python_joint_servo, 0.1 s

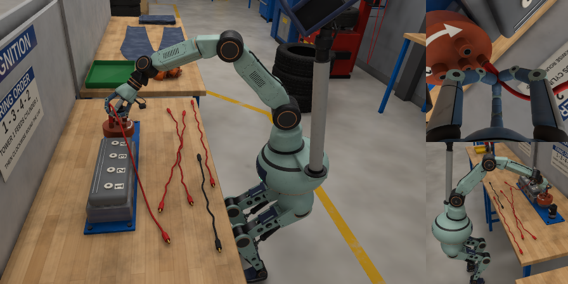R joints 14 28 77 50 37 -71, 698 -58 177, 63 29 -72, 65 30 70, 6, tips 0 -9 127, 11 5 132, -10 5 133. Torso joints 158. Base. Camera 514 1176 834, -17 -82 -54, -98 16 6
arm.servo_j([0.240, 0.486, 1.340, 0.870, 0.653, -1.241])
arm.gripper.move(0.006)
arm.move_thumb(0.000, -0.009, 0.127)
arm.move_index(0.011, 0.005, 0.132)
arm.move_middle(-0.010, 0.005, 0.133)
torso.move(0.158)
base.move(0.000, 0.000, 0.000)

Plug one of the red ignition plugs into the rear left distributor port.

arm.servo_j([0.241, 0.505, 1.344, 0.886, 0.644, -1.261])
arm.gripper.move(0.000)
arm.move_thumb(0.000, -0.006, 0.125)
arm.move_index(-0.006, -0.003, 0.119)
arm.move_middle(0.006, -0.004, 0.119)
